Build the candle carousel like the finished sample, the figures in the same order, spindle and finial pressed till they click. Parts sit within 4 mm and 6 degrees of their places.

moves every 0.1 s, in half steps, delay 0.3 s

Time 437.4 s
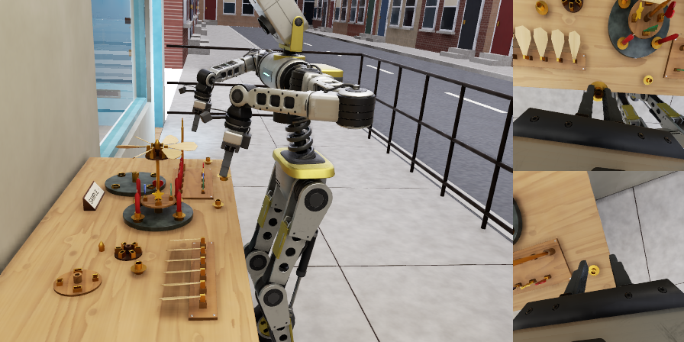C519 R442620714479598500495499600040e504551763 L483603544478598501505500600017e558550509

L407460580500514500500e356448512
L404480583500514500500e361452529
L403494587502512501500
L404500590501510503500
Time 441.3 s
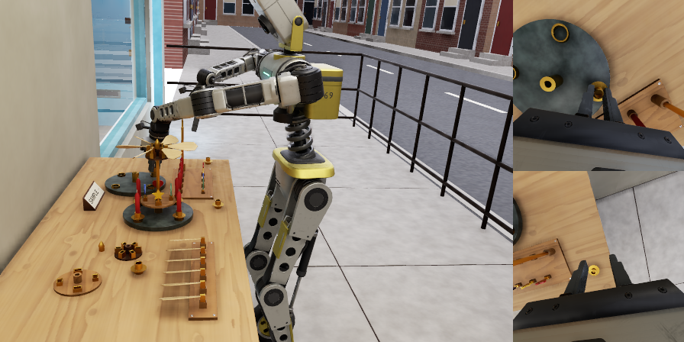C519 R442620714479598500495499600040e504551763 L414643649484598513564500576017e467567589

hold
hold
hold
L503502497501500498511
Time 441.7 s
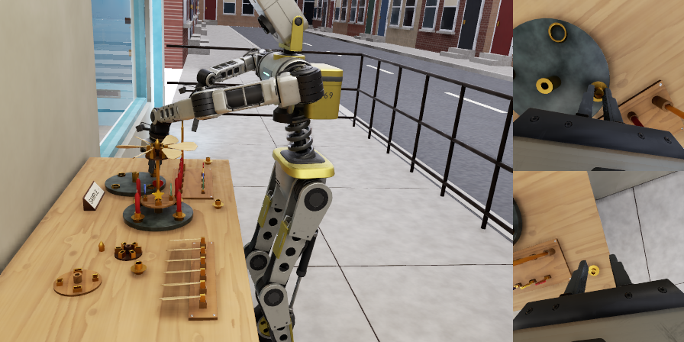C519 R442620714479598500495499600040e504551763 L413645649483598514565500576017e467568590

hold
hold
hold
hold
L501500498498500499500
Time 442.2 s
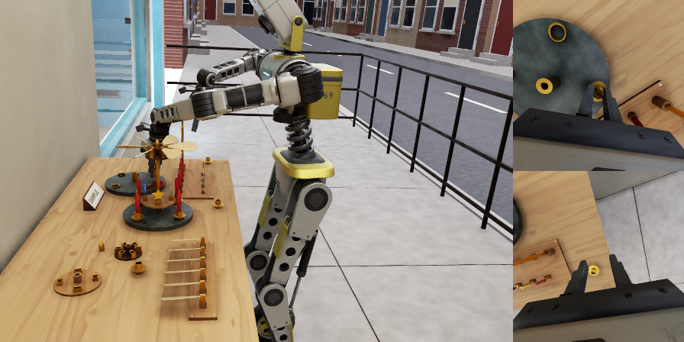C519 R442620714479598500495499600040e504551763 L413645649483598515565499576017e467568589

L501484498
L503458497500498500500
L503424497500494500512
L503396497500490500500
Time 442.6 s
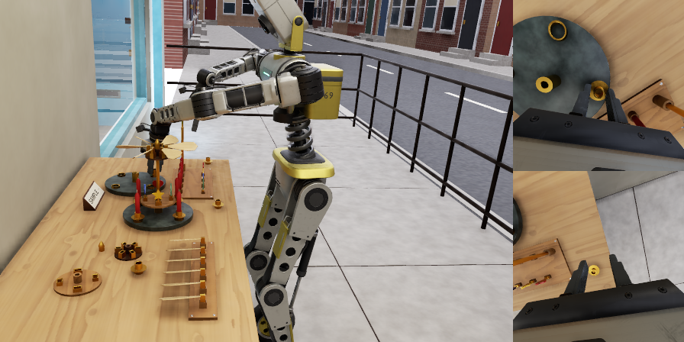C519 R442620714479598500495499600040e504551763 L414645649484598514564500576028e467568589

L501378498500488500500
L501372498500486500500
L503372492501486498500
L507376479501484498500
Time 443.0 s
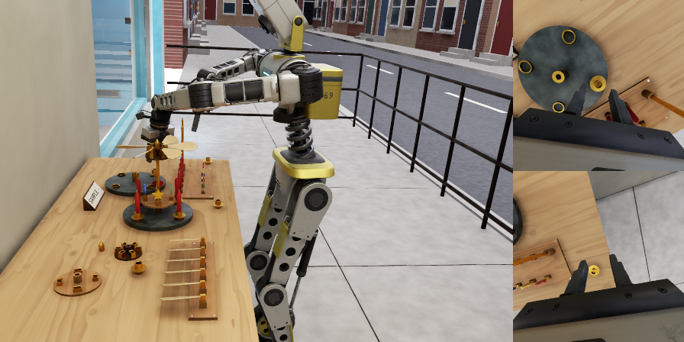C519 R442620714479598500495499600040e504551763 L414630648483598513561500579040e465559584

L515388455500482500500
L525406428500482500500
L535432404499482497500
L540458389499482497500
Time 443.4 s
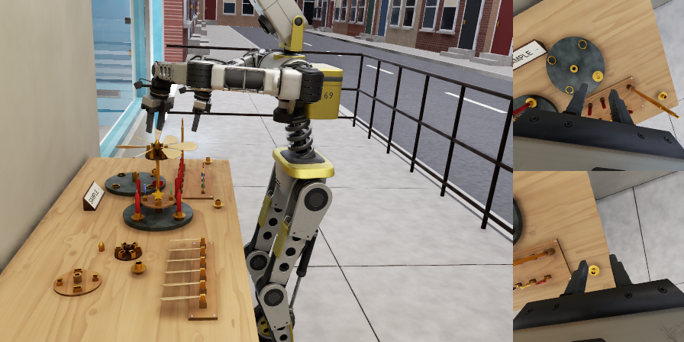C519 R442620714479598500495499600040e504551763 L415602646482598512552499585040e464544579

L543480381500484500500e541478385
L544496378500486500500
L545502376499486497500
L545504376499486497500
